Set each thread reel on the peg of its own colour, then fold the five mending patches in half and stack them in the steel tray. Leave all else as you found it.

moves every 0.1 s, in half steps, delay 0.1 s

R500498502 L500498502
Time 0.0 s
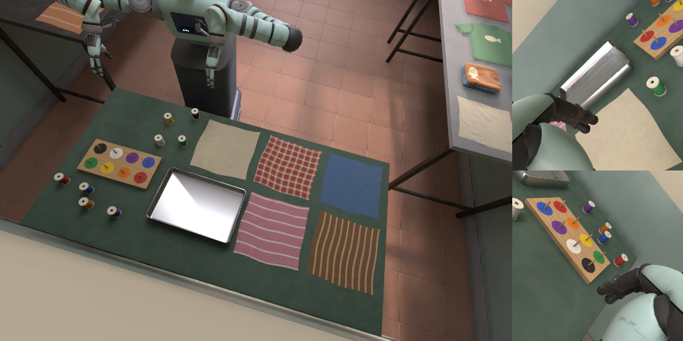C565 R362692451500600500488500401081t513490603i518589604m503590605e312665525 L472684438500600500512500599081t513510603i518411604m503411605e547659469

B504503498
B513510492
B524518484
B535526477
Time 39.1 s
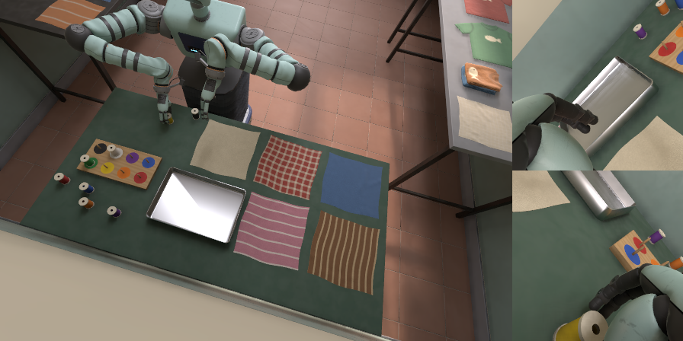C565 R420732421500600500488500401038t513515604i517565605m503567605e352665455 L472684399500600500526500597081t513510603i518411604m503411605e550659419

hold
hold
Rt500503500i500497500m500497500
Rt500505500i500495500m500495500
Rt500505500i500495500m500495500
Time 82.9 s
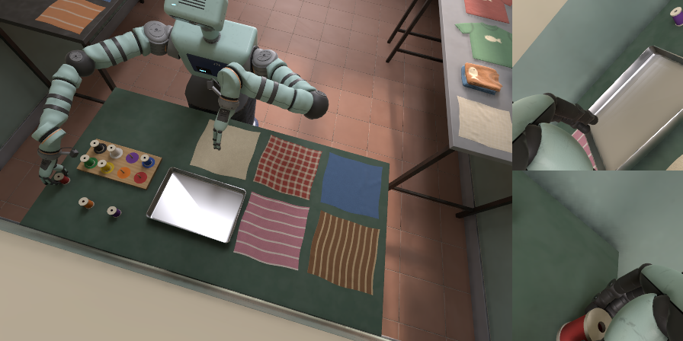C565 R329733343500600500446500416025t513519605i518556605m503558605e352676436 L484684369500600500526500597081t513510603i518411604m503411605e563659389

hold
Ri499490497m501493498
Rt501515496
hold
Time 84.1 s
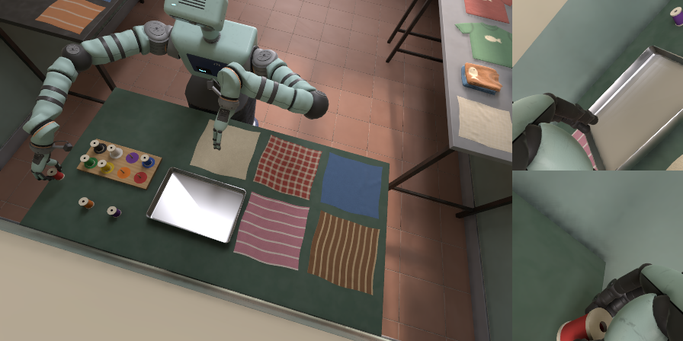C565 R330721344500600500446500416023t513521604i518556605m504557605e352670437 L484684369500600500526500597081t513510603i518411604m503411605e563659389

R550454507500496500500
R576458507500492500500
R596464508500490500500
R602478509500490498500
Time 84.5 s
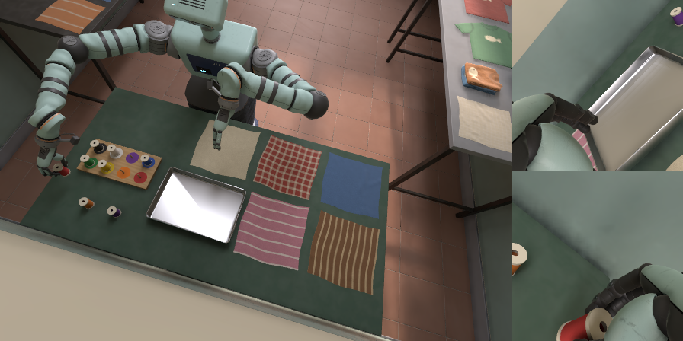C565 R346712345499600499451499413023t513521604i518556605m504557605e352663440 L484684369500600500526500597081t513510603i518411604m503411605e563659389

R603490511500488498500
R603498511500488500500
R604500508502490500500
R602502509502490498500
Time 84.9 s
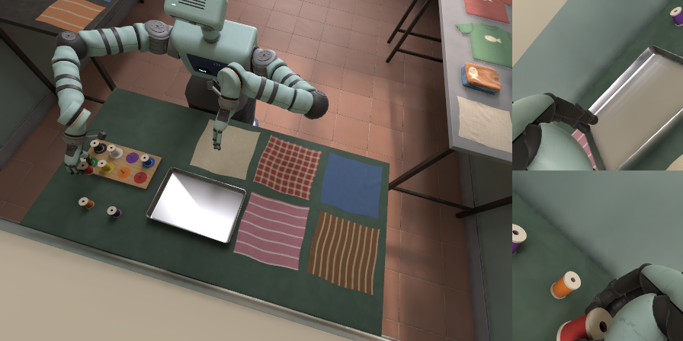C565 R366711346499600499458499409023t513521604i518556605m504557605e352660440 L484684369500600500526500597081t513510603i518411604m503411605e563659389

R594502508500490498500
R584502507500492498500
R576504509502492500500
R564508508502494500500
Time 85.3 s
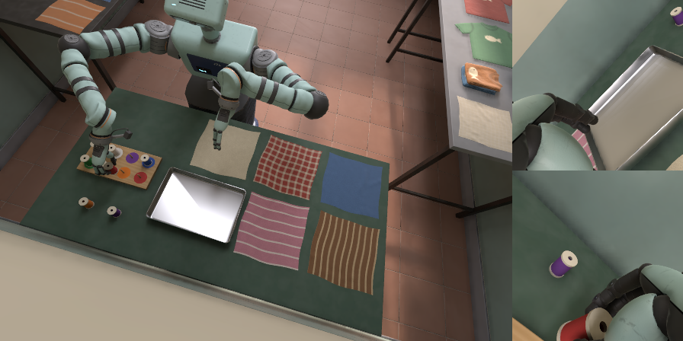C565 R386712347500600499464499407023t513521604i518556605m504557605e356659435 L484684369500600500526500597081t513510603i518411604m503411605e563659389

R555510506500494498500
R545516505
R535520505500496500500
R531518503500496500500
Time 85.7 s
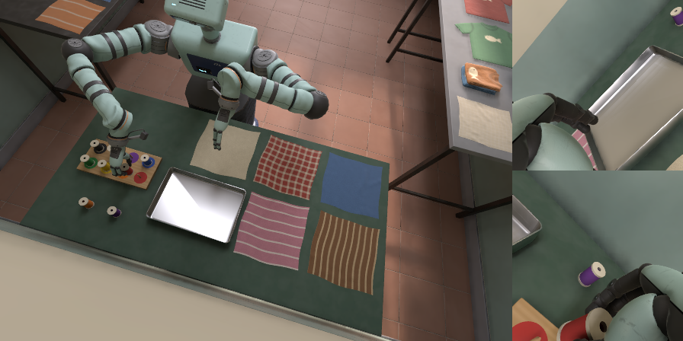C565 R398716348500600500468500405023t513521604i518556605m504557605e360659431 L485684369500600500526500597081t513510603i518411604m503411605e563659389

R525516504
R515508504500498500500
hold
hold
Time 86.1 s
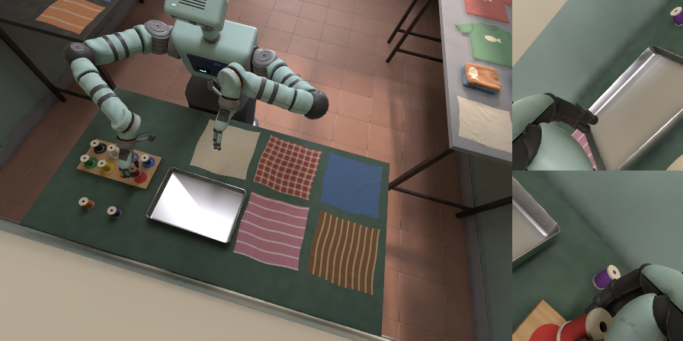C565 R402719348500600500470500405023t513521604i518556605m504557605e362661428 L485684369500600500526500597081t513510603i518411604m503411605e563659389

hold
hold
hold
R498498502
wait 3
R500500502
R500504502
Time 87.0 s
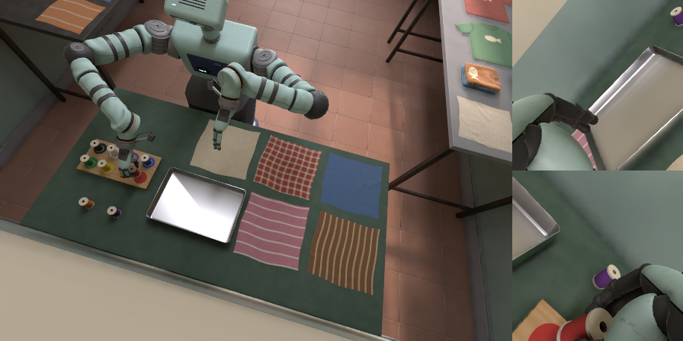C565 R402720348500600500470500405023t513521604i518556605m504557605e362661428 L485684369500600500526500597081t513510603i518411604m503411605e563659389

R500506502
R500508502
R501508504
R501508504
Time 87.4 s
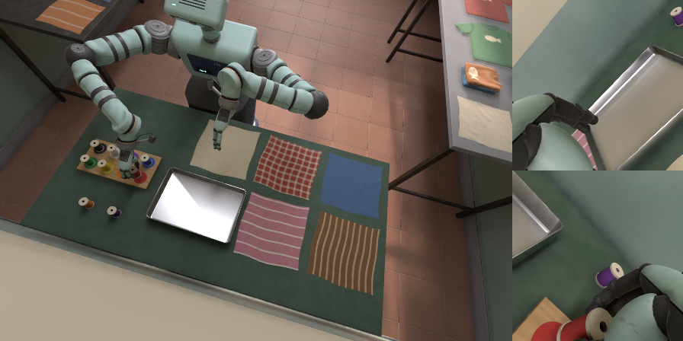C565 R402722348500600500470500405023t513521604i518556605m504557605e362662428 L485684369500600500526500597081t513510603i518411604m503411605e563659389

R500508502
R500508502
R500508502
R500508502
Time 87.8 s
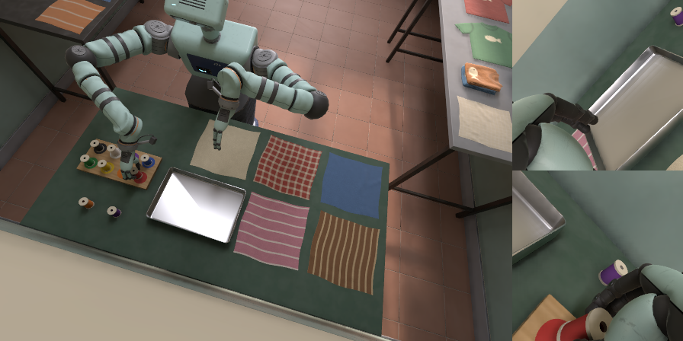C565 R402724348500600500470500405023t513521604i518556605m504557605e362663428 L485684369500600500526500597081t513510603i518411604m503411605e563659389

R500508502
R500508502
R500508502
R500506502
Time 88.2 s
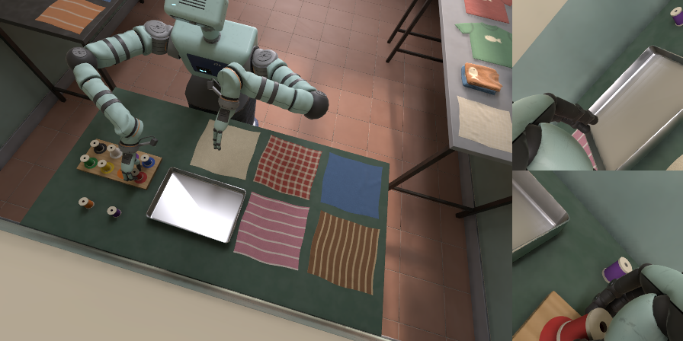C565 R402727348500600500470500405023t513521604i518556605m504557605e362665427 L485684369500600500526500597081t513510603i518411604m503411605e563659389

R500506502
R500508502
R500508502
R498508502
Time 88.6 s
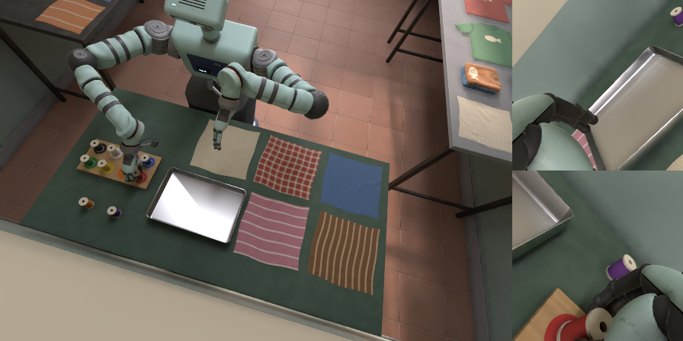C565 R402729348500600500470500405023t513521604i518556605m504557605e362666427 L485684369500600500526500597081t513510603i518411604m503411605e563659389

R499506504
hold
hold
R500498502
hold
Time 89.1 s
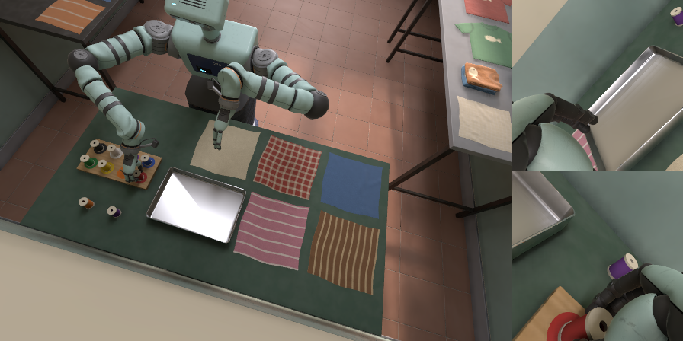C565 R402730348500600500470499405023t514521604i518556605m504557605e362667427 L485684369500600500526500597081t513510603i518411604m503411605e563659389

hold
R498498502
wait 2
Rt500509498i500495499m500496499
Rt500501500i500499500m500499500
Rt500499500i500501500m500501500
Rt500499500i500502500m500502500
Rt500499500i500502500m500502500
Rt500498500i500503500m500503500
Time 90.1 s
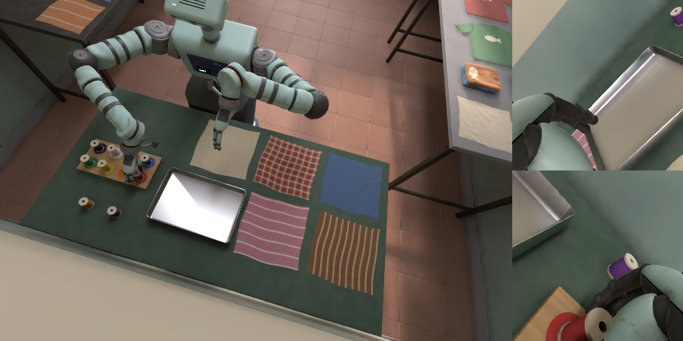C565 R402730348500600500470500405027t513518604i518557605m504558605e362666427 L485684369500600500526500597081t513510603i518411604m503411605e563659389

Rt500492500i500508500m500508500
Ri500508500m500508500
Rt499495500i500506500
hold
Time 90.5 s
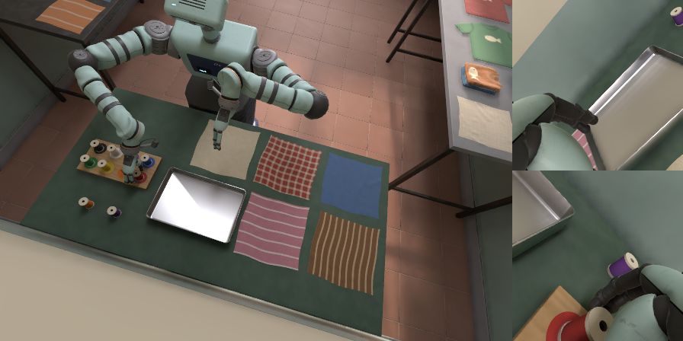C565 R402730348500600500470500405040t513512604i518564605m504565605e362666427 L485684369500600500526500597081t513510603i518411604m503411605e563659389

hold
Ri500501500
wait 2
R500480502i500501500
R500462502t500499500i500502500m500501500
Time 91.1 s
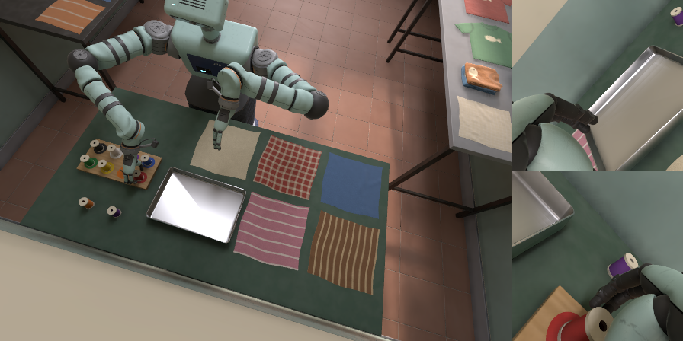C565 R402730348500600500470500405044t513511604i518567605m504568605e362666427 L485684369500600500526500597081t513510603i518411604m503411605e563659389

R500454502
R493452497t500498500i500502500m500502500
R467454481500504500500
R440458463500508500500m500502500
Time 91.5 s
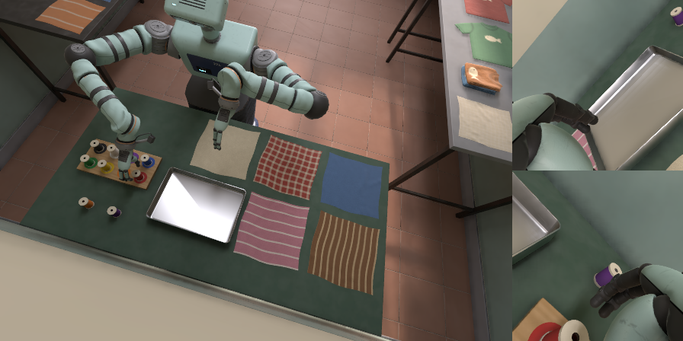C565 R400720347500600500469500405047t512509604i518569605m504569605e362662428 L485684369500600500526500597081t513510603i518411604m503411605e563659389

R424472451500508500500
R415488444500508500500
R410498443498510500500
R412504443498510500500i500501500
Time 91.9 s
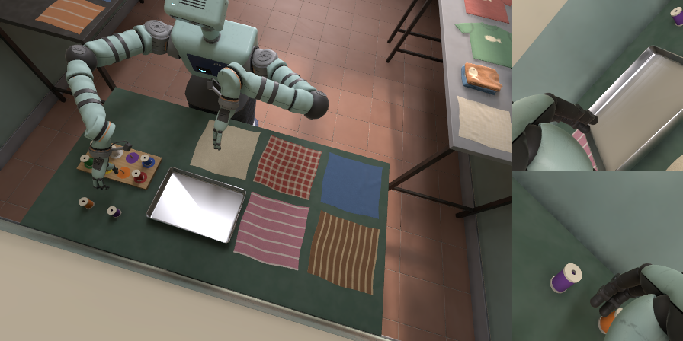C565 R383715335501600501463501407049t512509604i518570605m503570605e363662427 L484684369500600500526500597081t513510603i518411604m503411605e563659389

R419508448498508502500
R431510456498508502500
R444518466498506502500
R455522472496504503500
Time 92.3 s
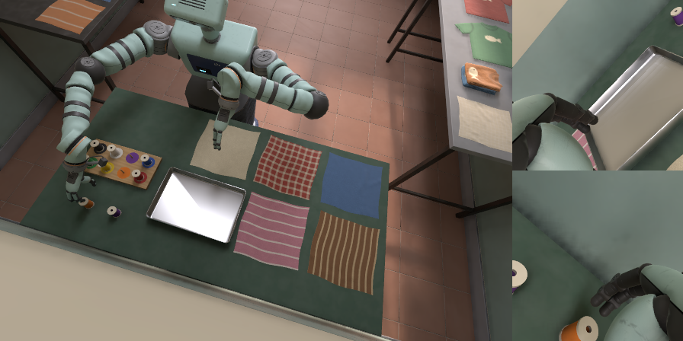C565 R366718324501600501457501410049t512509604i518571605m503570605e369668421 L484684369500600500526500597081t513510603i518411604m503411605e563659389

R466524479498504502500
R476522486498504502500
R487514496
hold
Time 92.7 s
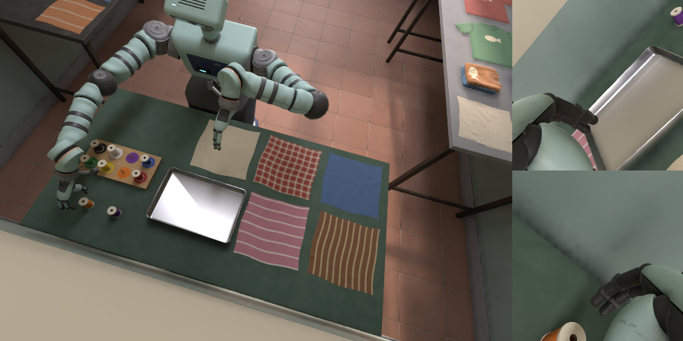C565 R359723319500600500455501411050t512509604i518571605m503570605e378675415 L485684369500600500526500597081t513510603i518411604m503411605e563659389

hold
hold
hold
hold
R503502506i500499500
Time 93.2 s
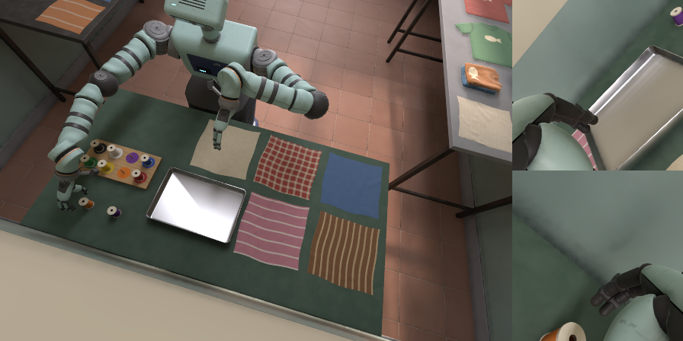C565 R358723319500600500455500411050t513509604i518571605m503570605e378676414 L485684369500600500526500597081t513510603i518411604m503411605e563659389

R503510508t500501500
R501518508i500498500m500499500
R501524508t500502500i500498500m500498500
R501526508t500505500i500497500
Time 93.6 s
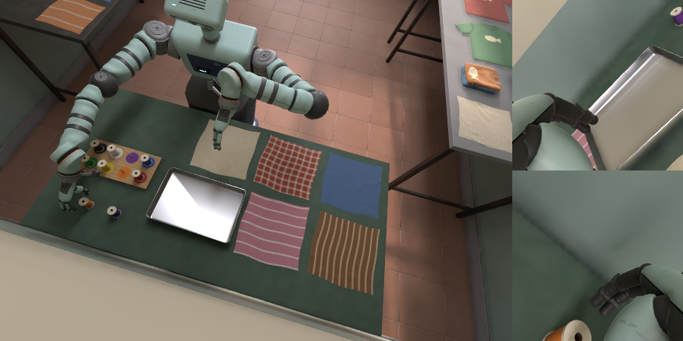C565 R358726319500600500455500411049t513509604i518570605m503570605e378678414 L485684369500600500526500597081t513510603i518411604m503411605e563659389

R501526508t500502500i500499500m500498500
R503520508t500504500i500497500m500498500
R503512508t500499500i500500501m500499500
R503504508
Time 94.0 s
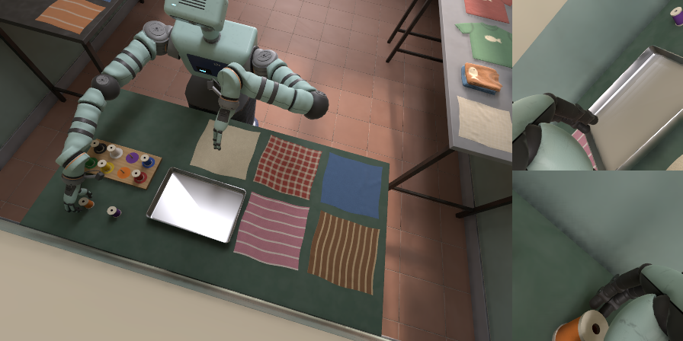C565 R358732319500600500455500411043t513512604i518567605m504568605e378681414 L484684369500600500526500597081t513510603i518411604m503411605e563659389

Ri500501500
hold
R501496506
hold
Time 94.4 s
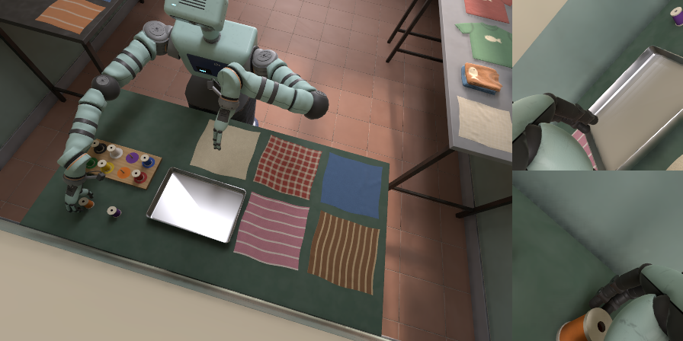C565 R359733320500600500455500411044t513511604i518568605m504568605e378681415 L485684369500600500526500597081t513510603i518411604m503411605e563659389

hold
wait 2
Rt500505500i500495500m500495500
hold
Rt500505500i500495500m500495500
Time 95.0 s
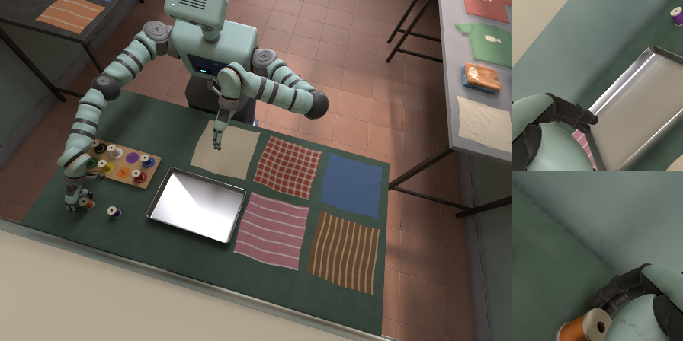C565 R358733319500600500455500411039t513513605i518565605m504565605e378681414 L485684369500600500526500597081t513510603i518411604m503411605e563659389

Rt500504500i500495500m500495500
Rt500504500i500495500m500495500
Rt500504500i500495500m500495500
Rt500504500i500495500m500495500
